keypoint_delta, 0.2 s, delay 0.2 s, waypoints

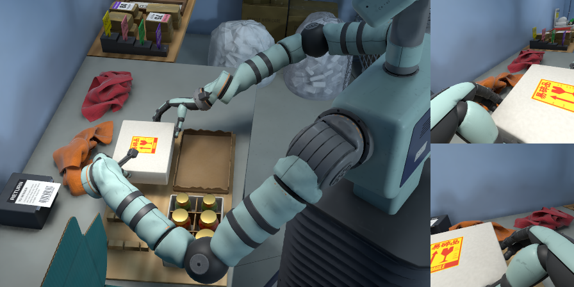R -146 935 974, -50 62 -61, -78 0 63, 62, tips 12 -2 105, 18 77 106, 3 67 105. L -253 933 821, 36 82 45, 78 0 -63, 54, tips 10 -7 105, 18 -77 106, 3 -69 105. Base. Camera 1037, 0 72 70, 100 1 0

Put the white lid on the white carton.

R564458398490502511513502492t501505500i500496500m501497499 L565460402488499509513500490t504491500i500507500m500502500 B500500500
